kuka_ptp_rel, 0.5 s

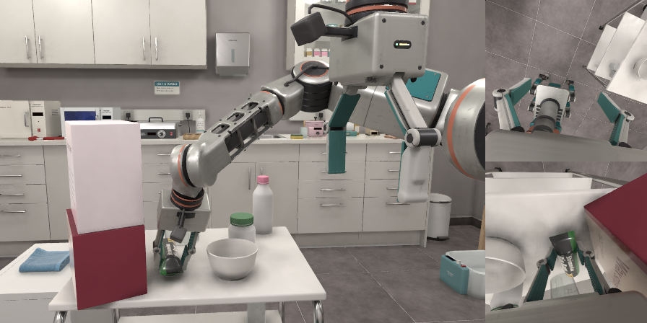R joints -58 145 41 78 110 -78 -29, 710 -477 35, 18 -43 -89, 98 8 16, 46. L joints 129 1 -91 80 -100 116 -138, 491 -61 286, 0 0 -100, 0 -100 0, 144. Torso joints 201. Camera 718 308 376, -21 -97 -15, -98 21 0

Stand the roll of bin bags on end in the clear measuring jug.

R: PTP_REL {A1 3.04, A2 -11.18, A3 6.32, A4 2.37, A5 5.23, A6 6.67, A7 -11.84}
R: GRIP(39.7)
L: PTP_REL {A1 -0.02, A2 0.05, A3 0.00, A4 0.04, A5 0.00, A6 -0.02, A7 0.01}
